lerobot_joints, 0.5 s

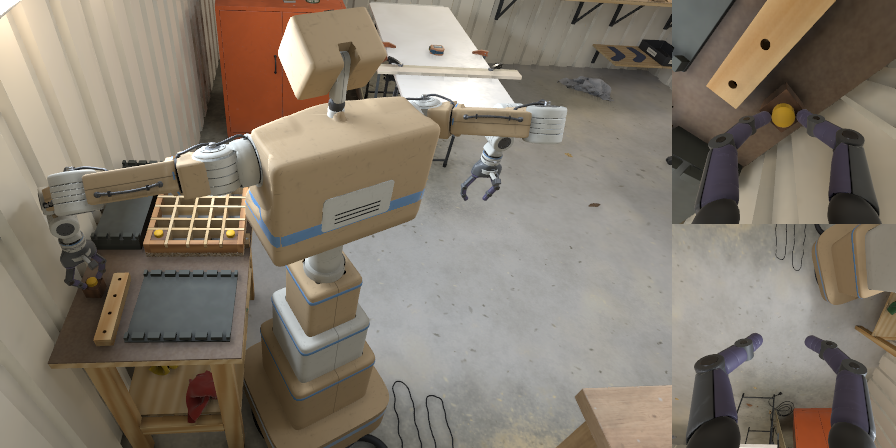R joints 73 145 -101 129 -65 -1 6, -30 -547 192, 0 0 -100, 41 91 0, 49, tips 0 -33 146, 0 33 147. L joints 73 76 -113 69 -51 9 23, 262 621 57, 0 0 -100, -42 91 0, 30, tips 0 23 146, 0 -23 146. Torso joints 627. Base. Camera -762 484 1137, 60 -40 -69, -49 -87 8
{"right_j1.pos": 72.8, "right_j2.pos": 145.4, "right_j3.pos": -101.0, "right_j4.pos": 128.9, "right_j5.pos": -64.6, "right_j6.pos": -1.5, "right_j7.pos": 6.1, "right_grip.pos": 39, "right_thumb_x.pos": 0.0, "right_thumb_y.pos": -33.4, "right_thumb_z.pos": 146.1, "right_index_x.pos": 0.0, "right_index_y.pos": 32.6, "right_index_z.pos": 146.6, "left_j1.pos": 73.2, "left_j2.pos": 75.8, "left_j3.pos": -113.5, "left_j4.pos": 69.5, "left_j5.pos": -50.6, "left_j6.pos": 9.0, "left_j7.pos": 22.9, "left_grip.pos": 23, "left_thumb_x.pos": 0.0, "left_thumb_y.pos": 23.3, "left_thumb_z.pos": 145.9, "left_index_x.pos": 0.0, "left_index_y.pos": -23.0, "left_index_z.pos": 146.1, "t1.pos": 627.4, "forward.pos": 0.0, "left.pos": 0.0, "turn_left.pos": 0.0}

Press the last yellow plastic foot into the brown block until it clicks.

{"right_j1.pos": 72.8, "right_j2.pos": 145.4, "right_j3.pos": -101.0, "right_j4.pos": 128.9, "right_j5.pos": -64.6, "right_j6.pos": -1.5, "right_j7.pos": 6.1, "right_grip.pos": 39, "right_thumb_x.pos": 0.0, "right_thumb_y.pos": -33.4, "right_thumb_z.pos": 146.1, "right_index_x.pos": 0.0, "right_index_y.pos": 33.7, "right_index_z.pos": 146.4, "left_j1.pos": 76.3, "left_j2.pos": 77.6, "left_j3.pos": -112.0, "left_j4.pos": 73.3, "left_j5.pos": -54.8, "left_j6.pos": 6.7, "left_j7.pos": 23.5, "left_grip.pos": 25, "left_thumb_x.pos": 0.0, "left_thumb_y.pos": 24.0, "left_thumb_z.pos": 145.9, "left_index_x.pos": 0.0, "left_index_y.pos": -23.1, "left_index_z.pos": 146.1, "t1.pos": 627.4, "forward.pos": 0.0, "left.pos": 0.0, "turn_left.pos": 0.0}
